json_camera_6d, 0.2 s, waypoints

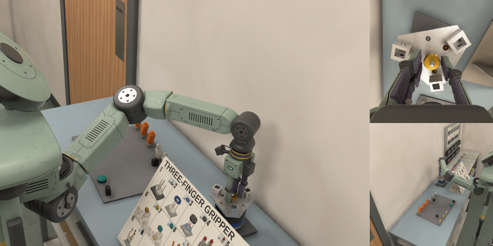R 149 218 1359, -9 85 52, -67 34 -66, 36. Base. Camera 1014, 9 -85 -52
{"arm": {"position": [0.149, 0.218, 1.359], "rotation": [0.736, 0.407, -0.541, -0.672, 0.337, -0.659], "gripper": 0.036}, "base": [0.000, 0.000, 0.000]}

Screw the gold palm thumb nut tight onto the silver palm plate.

{"arm": {"position": [0.149, 0.218, 1.359], "rotation": [0.736, 0.407, -0.541, -0.672, 0.337, -0.659], "gripper": 0.017}, "base": [0.000, 0.000, 0.000]}
